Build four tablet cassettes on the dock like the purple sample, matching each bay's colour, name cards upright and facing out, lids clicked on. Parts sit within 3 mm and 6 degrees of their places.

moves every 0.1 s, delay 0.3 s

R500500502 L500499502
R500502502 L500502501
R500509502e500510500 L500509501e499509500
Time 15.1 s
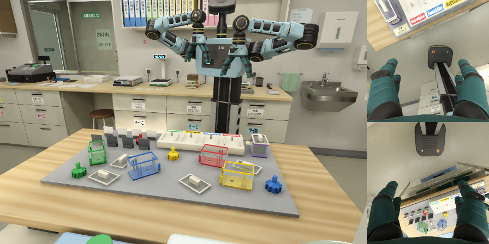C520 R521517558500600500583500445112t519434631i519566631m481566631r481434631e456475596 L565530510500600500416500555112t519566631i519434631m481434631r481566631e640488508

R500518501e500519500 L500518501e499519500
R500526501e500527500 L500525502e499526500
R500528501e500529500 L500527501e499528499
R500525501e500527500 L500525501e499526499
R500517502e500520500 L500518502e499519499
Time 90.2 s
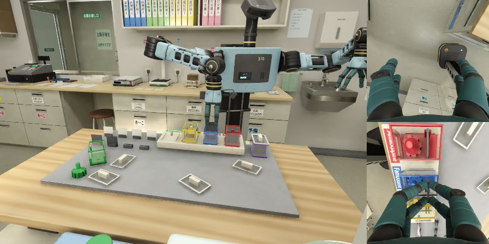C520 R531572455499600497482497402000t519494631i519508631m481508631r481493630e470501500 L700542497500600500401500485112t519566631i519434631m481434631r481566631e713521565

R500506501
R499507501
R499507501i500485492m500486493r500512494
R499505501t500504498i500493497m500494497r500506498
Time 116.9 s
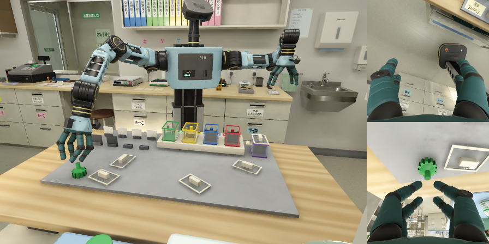C520 R411585403484590460593500462021t519482631i519519631m481519631r481481631e424502494 L629542523500600500401500483112t519566631i519434631m481434631r481566631e640521591

R500506502500505500500e515498491
R500508502500505500500e519497491
R499507502500504500500e518498492
Re513499495
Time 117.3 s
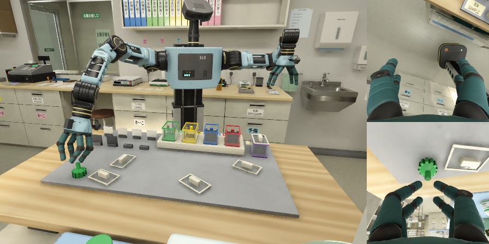C520 R410586403483590460592500461021t519482631i519519631m481519631r481481631e424502494 L629542523500600500401500483112t519566631i519434631m481434631r481566631e640521591

hold
hold
hold
hold
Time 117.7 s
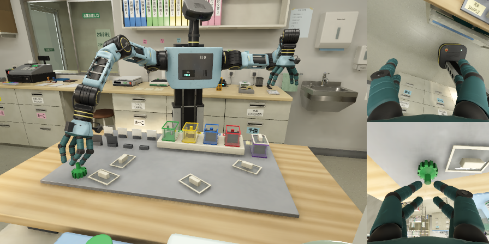C520 R410588403481590460590500457021t519482631i519519631m481519631r481481631e430501491 L629542523500600500401500483112t519566631i519434631m481434631r481566631e640521591

Rt500505500i500496500m500495500r500505500
hold
Rt500505500i500496500m500495500r500505500
Rt500505500i500496500m500495500r500505500
Rt500505500i500496500m500495500r500505500
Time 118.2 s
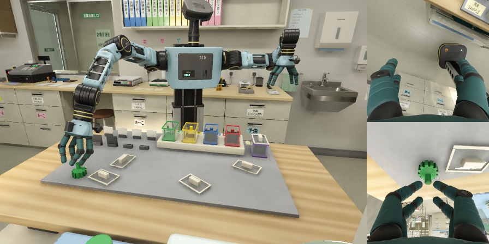C520 R410588403481590460590500457015t519485631i519517631m481516631r481484631e431501491 L629542523500600500401500483112t519566631i519434631m481434631r481566631e640521591

Rt500505500i500496500m500495500r500505500
Rt500505500i500496500m500495500r500505500
Rt500501500i500496500m500495500r500505500
Rt500499500i500501500m500495500r500505500
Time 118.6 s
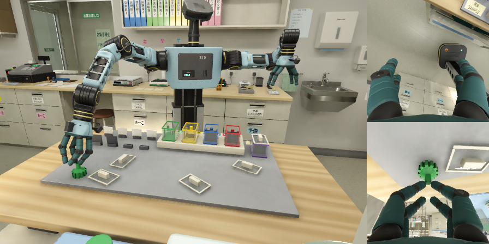C520 R410588403481590460590500457007t519490631i519513631m481511631r481489631e431501491 L629542523500600500401500483112t519566631i519434631m481434631r481566631e640521591

Rt500504498i500496498m500496498r500504498
Rt500507497i500492497m500493496r500507496
hold
Rt500505498m500493496
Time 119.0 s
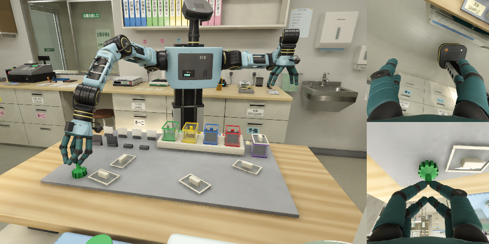C520 R410588403481590460590500457004t519491632i519511631m481507632r481493632e431501491 L629542523500600500401500483112t519566631i519434631m481434631r481566631e640521591

Rt500505498i500493497m500492496r500508496
Rt500506498i500492497m500491496r500509496
Rt500506497i500490495m500490495r500510495
Rt500507497i500489495m500489495r500511495
Rt500508496i500488494m500487494r500513494
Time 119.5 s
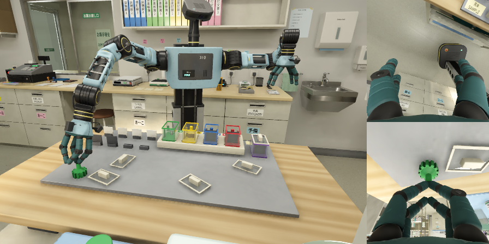C520 R410588403481590461590500457000t519495630i519508630m481506630r481494630e431501491 L629542523500600500401500483112t519566631i519434631m481434631r481566631e640521591

Rt500506497i500490495m500490495r500510495
Rt500498499i500498498m500499498r500501498
Rt500490501i500507501m500509501r500491501
Rt500487501i500510501m500513501r500488501
Rt500488501i500511501r500489501
Ri500507501
Rt500498500m500503500
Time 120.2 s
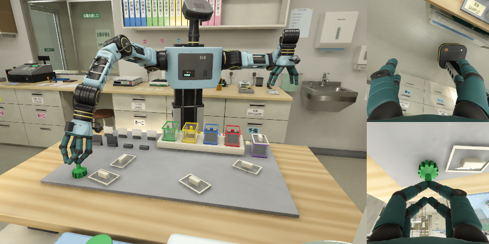C520 R410588403481590461590500457000t518493630i519508629m481507630r481493630e431501491 L629542523500600500401500483112t519566631i519434631m481434631r481566631e640521591

hold
hold
R500500502499501500500
R500497501
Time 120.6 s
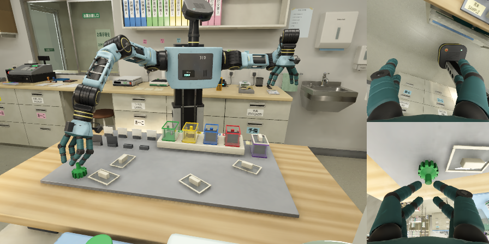C520 R410588403481590461590500457021t518481631i519519631m481518631r481482631e431501491 L629542523500600500401500483112t519566631i519434631m481434631r481566631e640521591

R499490501500501500500e496498502
R499487500e495498503
Re496499503
hold
hold
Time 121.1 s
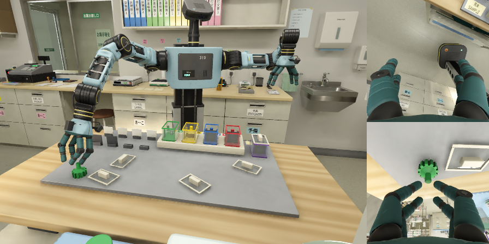C520 R410586403481590460590500456021t518482631i519519631m481518631r481482631e430500492 L629542523500600500401500483112t519566631i519434631m481434631r481566631e640521591

R500499501
hold
R500495502
R500488502e495496503
R500475501e490492508
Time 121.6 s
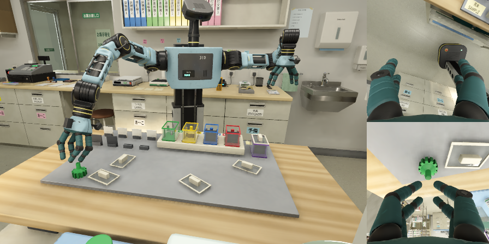C520 R410585403481590461590500456021t518482631i519519631m481518631r481482631e429500492 L629542523500600500401500483112t519566631i519434631m481434631r481566631e640521591

R500459501e485488512
R499447501e486484514
R499441501e489483514
R499447502e491487511
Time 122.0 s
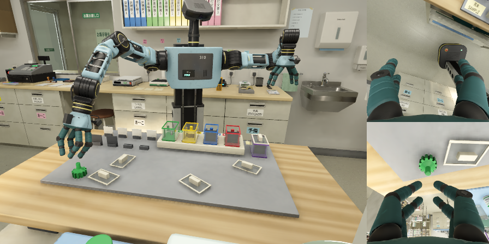C520 R410580403481590461590500456021t518482631i519519631m481518631r481482631e428498494 L629542523500600500401500483112t519566631i519434631m481434631r481566631e640521591

R499459501
R500474501
R500487501
R500495501
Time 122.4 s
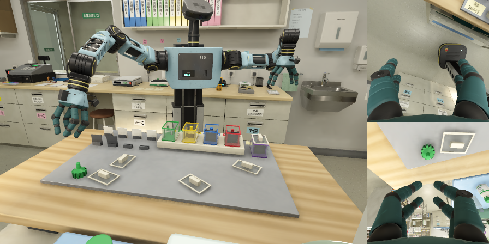C520 R410561403481590460590500456021t518482631i519519631m481518631r481482631e423492499 L629542523500600500401500483112t519566631i519434631m481434631r481566631e640521591

hold
hold
hold
R495498506501501500500
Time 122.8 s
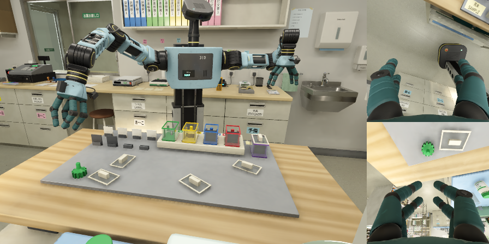C520 R410556403481590461590500456021t518482631i519519631m481518631r481482631e422490500 L629542523500600500401500483112t519566631i519434631m481434631r481566631e640521591

R485496517503503499500
R470492534507506498500e477497520
R459491553511508497500e464500532
R455493571514508495500e455504542
R460498583517507493500e451514551
R472504588518505491500e451528554
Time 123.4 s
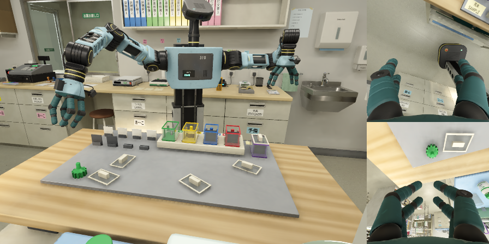C520 R406555408480591464588501453021t518482631i519519631m481518631r481482631e419489503 L629542523500600500401500483112t519566631i519434631m481434631r481566631e640521591

R489508584518502489500e456543551
R507511575517497489500e465554543
R521509561514494491500
R529506547510491493500
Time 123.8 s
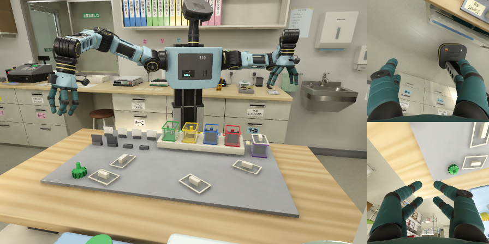C520 R392554434485597482584503446021t518482631i519519631m481518631r481482631e402493520 L629542523500600500401500483112t519566631i519434631m481434631r481566631e640521591

R532501533506491495500e496557507
R530498523504491497500e501544501
R523496515502493499500e503530498
R514497509e503518497
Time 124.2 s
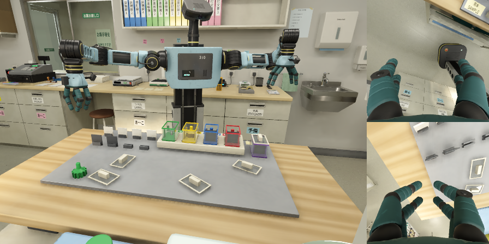C520 R397557457497600497587501451021t518482631i519519631m481518631r481482631e392514533 L629542523500600500401500483112t519566631i519434631m481434631r481566631e640520591

R507498505
hold
hold
hold
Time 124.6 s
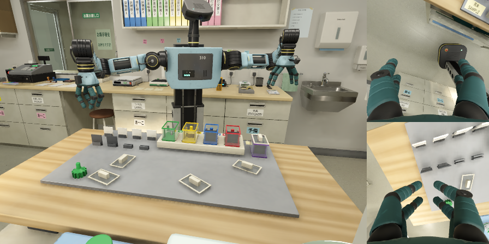C520 R405556462500600499591500459021t518482631i519519631m481518631r481482631e392527533 L629542523500600500401500483112t519566631i519434631m481434631r481566631e640521591

R500503494499500500500e498486501
R501507486497499501500e496463502
R501513475495499502500e500430500 Le500499501
R502518466492500503500e508422490
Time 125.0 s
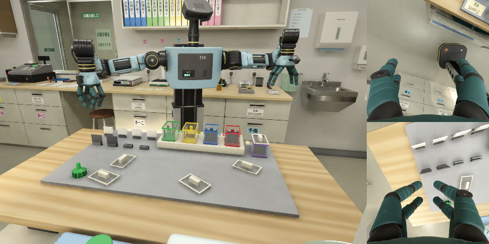C520 R406556463500600500591500459021t518482631i519519631m481518631r481482631e392528533 L629542523500600500401500483112t519566631i519434631m481434631r481566631e640520591

R504522454490500504500e518435475
R507528438486499505500e527455458
R508534424483498506500e535473445 Le500503498
R509538415481497506500e542487437
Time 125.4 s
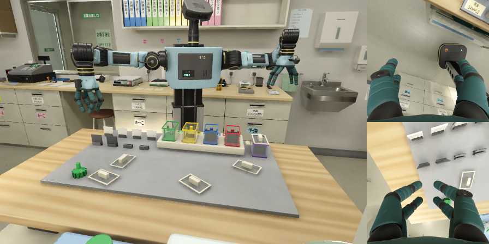C520 R406560456497600496592501460021t518482631i519519631m481519631r481482631e392509533 L629542523500600500401500483112t519566631i519434631m481434631r481566631e640520591

R510539415481497506500
R509537422482498506500
R508533435484498505500
R506526453488498504500e535521465
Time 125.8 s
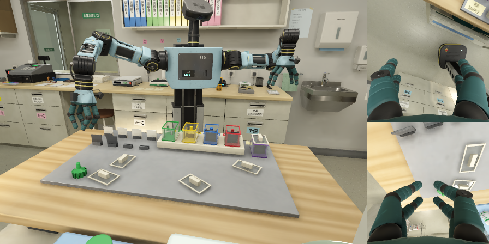C520 R408571431490597480592501461021t518482631i519519631m481519631r481482631e404496515 L629542523500600500401500483112t519566631i519434631m481434631r481566631e640521591

R504517470491499502500e533508474
R502507484e524500484
hold
hold
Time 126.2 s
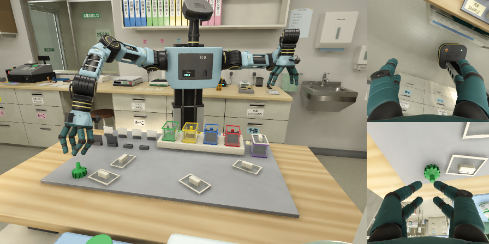C520 R410583407485592464593500463021t518482631i519519631m481519631r481482631e418503498 L629542523500600500401500483112t519566631i519434631m481434631r481566631e640521591

hold
hold
R500504502500502501500e508499496
R499507502500505501500e515498493
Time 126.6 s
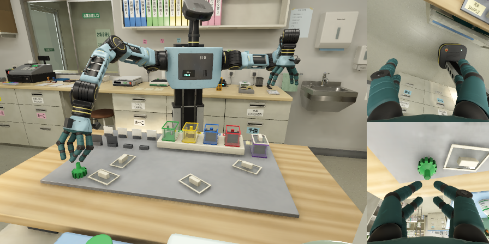C520 R411585403484590460593500463021t518482631i519519631m481519631r481482631e424502494 L629542523500600500401500483112t519566631i519434631m481434631r481566631e640521591

R500509502500505501500e520497491
R499507502e519497492
R499504502499502500500e513498494
hold
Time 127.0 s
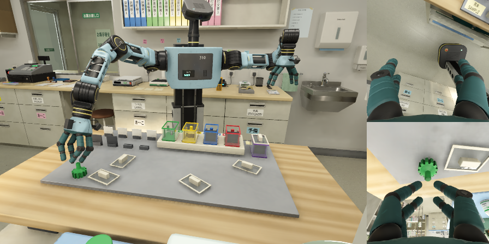C520 R411586403483590460592500461021t518482631i519519631m481519631r481482631e426502493 L629542523500600500401500483112t519566631i519434631m481434631r481566631e640521591

hold
R500499501500500500500
hold
Rt500504500i500495500m500495500r500504500
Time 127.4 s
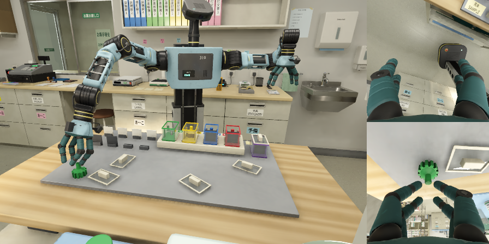C520 R410588403481590460591500458021t518482631i519519631m481519631r481482631e430501491 L629542523500600500401500483112t519566631i519434631m481434631r481566631e640521591

hold
Rt500504500i500495500r500504500
Rt500504500i500495500m500495500r500504500
Rt500504500i500495500m500495500r500504500
Rt500504500i500495500m500495500r500504500
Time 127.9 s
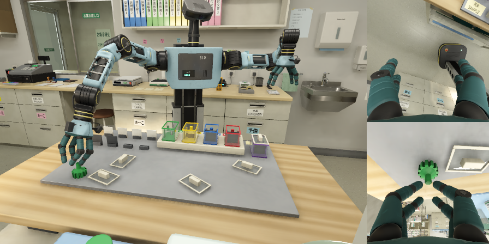C520 R410588403481590460591500458015t518484631i519516631m481516631r481484631e431501491 L629542523500600500401500483112t519566631i519434631m481434631r481566631e640521591

Rt500504500i500495500m500495500r500504500
Rt500504500i500501500m500495500r500504500
Rt500499500i500501500m500495500r500504500
Rr500504500
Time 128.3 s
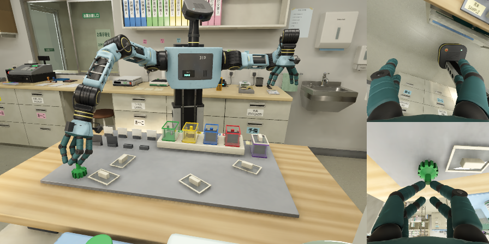C520 R410588403481590460591500458006t518489631i519511631m481511631r481488631e431501491 L629542523500600500401500483112t519566631i519434631m481434631r481566631e640521591

Rt500498500r500504500
Rt500503499i500495498m500496498r500503498
Rt500507498i500491496m500492496r500507496
Rr500507496
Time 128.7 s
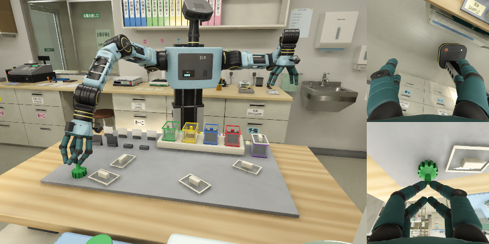C520 R410588403481590460591500458006t518489631i519511631m481506631r481492631e431501491 L629542523500600500401500483112t519566631i519434631m481434631r481566631e640521591

Rt500504499i500494498m500493497r500506497
Rt500503499i500495498m500493497r500507497
hold
Ri500494498m500492496
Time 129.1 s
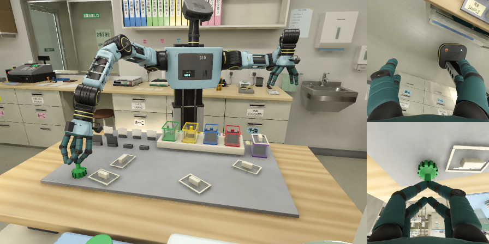C520 R410588403481590460591500458000t518493630i519507630m481505631r481493630e431501491 L629542523500600500401500483112t519566631i519434631m481434631r481566631e640521591

Rt500504498i500493497m500490495r500509496
Rt500505497i500491496m500489494r500511495
Rt500506497m500489494
Rt500502499i500496498m500494497r500506497
Rt500494501i500505501m500506500r500496500
Rt500489502i500511502m500513501r500489501
Rt500488502i500512502m500513501r500489501
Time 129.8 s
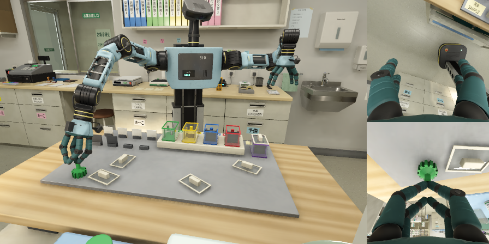C520 R410588403481590460591500458000t518493630i519506630m481504630r481493630e431501491 L629542523500600500401500483112t519566631i519434631m481434631r481566631e640521591

Rt500492501i500510501
Rt500497500i500505500
hold
hold
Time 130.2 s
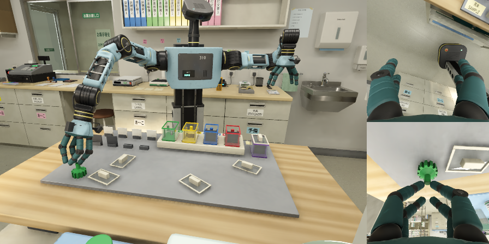C520 R410588403481590460591500458013t518484631i519514631m481513631r481486631e431501491 L629542523500600500401500483112t519566631i519434631m481434631r481566631e640521591

R500499501500501500500
hold
R500494500501501500500
R499488500e495499503
R499488500e494499503
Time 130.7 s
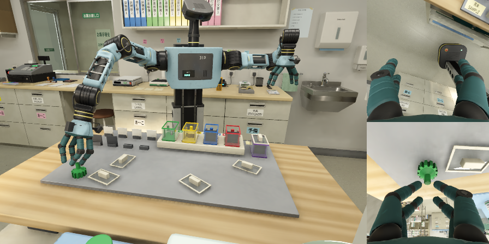C520 R410588403481590460591500457021t518481631i519519631m481518631r481482631e431501491 L629542523500600500401500483112t519566631i519434631m481434631r481566631e640521591

R499492501
hold
hold
hold
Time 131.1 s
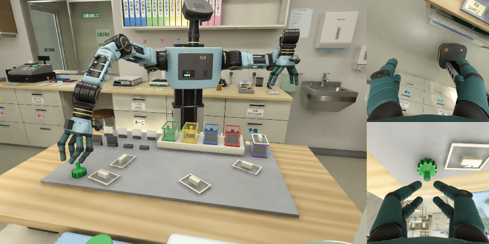C520 R410585403481590461590501457021t518481631i519519631m481518631r481482631e429500492 L629542523500600500401500483112t519566631i519434631m481434631r481566631e640521591

R500492501
R500483501e494494506
R500467502e487489510
R500453502e484486514
R499443502e486483515
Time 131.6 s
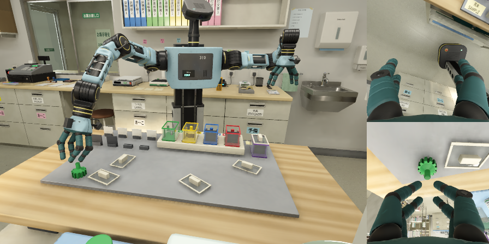C520 R410584403481590461590500457021t518481631i519519631m481518631r481482631e429500492 L629542523500600500401500483112t519566631i519434631m481434631r481566631e640521591

R499442501e489485513
R500452501e493489509
R500467501
R499482501
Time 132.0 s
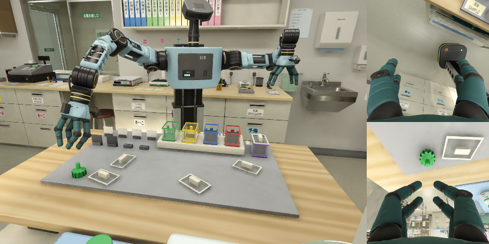C520 R410568403481590461590500457021t518481631i519519631m481518631r481481631e423493498 L629542523500600500401500483112t519566631i519434631m481434631r481566631e640521591

hold
R500497501
hold
hold
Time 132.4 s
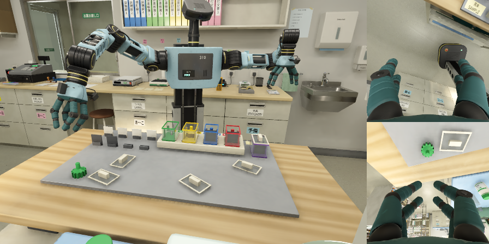C520 R410557403481590461590500457021t518481631i519519631m481518631r481481631e422491500 L629542523500600500401500483112t519566631i519434631m481434631r481566631e640521591

R499499502
R495498506501501500500
R484495517503503500500
R470492534507505499500e478496519
R459491553511507497500e465498532
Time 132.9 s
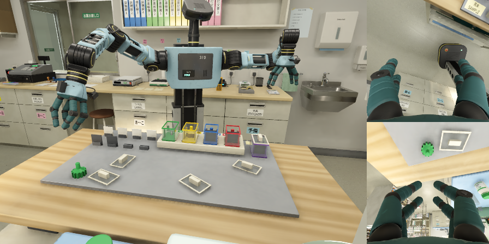C520 R410556403481590461590500457021t518481631i519519631m481518631r481481631e422491500 L629542523500600500401500483112t519566631i519434631m481434631r481566631e640521591

R454492571514508495500e455504543
R459497583517507492500e450515552
R472503588518504491500e450529555
R489509585518500490500e456542552
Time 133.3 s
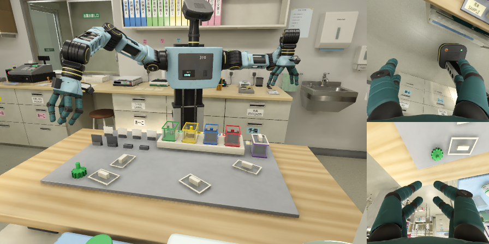C520 R402554412480593468588503452021t518481631i519519631m481518631r481481631e415489506 L629542523500600500401500483112t519566631i519434631m481434631r481566631e640521591

R506511575517496490500e465554545
R521510561514492491500
R529506547510490493500
R532502534507490495500e496555508
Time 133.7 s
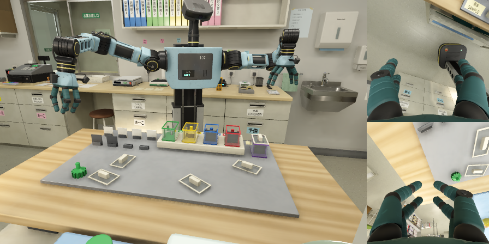C520 R391555445490599489586503449021t518481631i519519631m481518631r481481631e395503529 L629542523500600500401500483112t519566631i519434631m481434631r481566631e640521591

R530498523504491497500e501545501 Le499501499
R524496514502493498500e503531498
R515497509501495499500e503518497
R507498505e502508497
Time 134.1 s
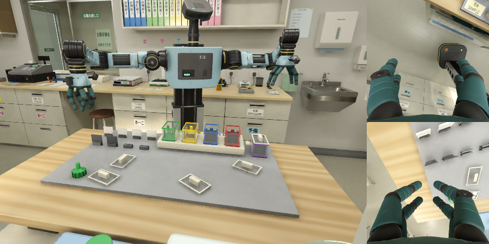C520 R399557459498600498590501457021t518481631i519519631m481518631r481481631e391519534 L629542523500600500401500483112t519566631i519434631m481434631r481566631e640520591

Re501502498
hold
hold
R501503494498500500500e498486500
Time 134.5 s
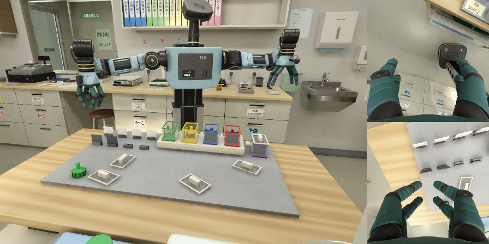C520 R406556463500600500593500463021t518481631i519519631m481518631r481481631e392528533 L629542523500600500401500483112t519566631i519434631m481434631r481566631e640521591

R501508486497500501500e496464502
R501514474494500502500
R502518464492500503500
R504524450489500504500
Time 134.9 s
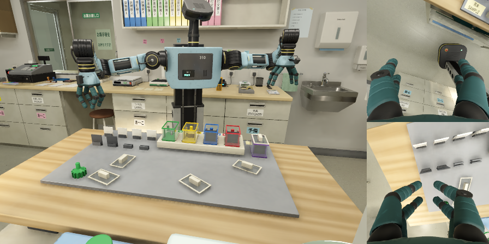C520 R406557462500600500593500464021t518481631i519519631m481518631r481481631e392527533 L629542523500600500401500483112t519566631i519434631m481434631r481566631e640521591

R507530433485500505500
R508535420482500506500
R509539413481499506500
R509539416481499506500
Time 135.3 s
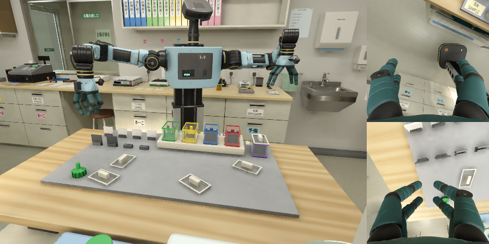C520 R406563451496600493593501463021t518481631i519519631m481518631r481481631e394503530 L629542523500600500401500483112t519566631i519434631m481434631r481566631e640520591

R509537424482499505500
R507531439484499505500
R506524457488499503500e536516466
R503514473492500502500e532505477
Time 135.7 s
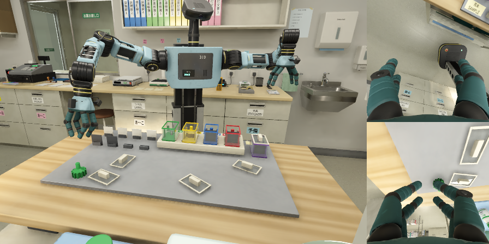C520 R408575422489596474593501463021t518481631i519519631m481518631r481481631e408497509 L629542523500600500401500483112t519566631i519434631m481434631r481566631e640520591

Re522498487
R500500495497500501500
hold
hold
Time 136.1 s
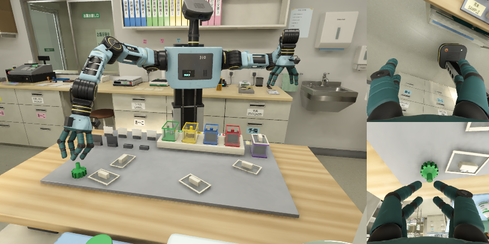C520 R410585404485591461593500464021t518481631i519519631m481518631r481481631e421503496 L629542523500600500401500483112t519566631i519434631m481434631r481566631e640521591

hold
R500504501500503500500e508500496
R500507502500505500500e515498492
R499508502500505500500e520497490
